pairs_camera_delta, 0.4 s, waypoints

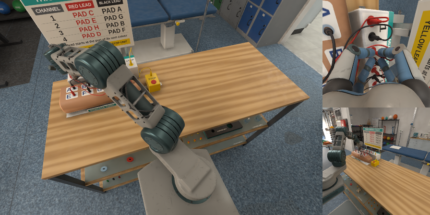R -424 -204 819, -22 -4 98, 52 -85 8, 17, tips 0 -17 156, 18 0 156, 0 19 156, -17 0 156. Base. Head -18 56. Camera 1527, 0 -56 -83

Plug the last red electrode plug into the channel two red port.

position x=+0 y=+2 z=+3 rotation rx=+0.2 ry=-0.1 rz=+0.0 grip=-2 index index_x=-1 index_y=+0 index_z=+0 middle middle_x=+0 middle_y=-1 middle_z=+0 ring ring_x=+0 ring_y=+0 ring_z=-1 | base forward=+0 left=+0 turn_left=+0.0 | head pan=+0.1 tilt=+0.0
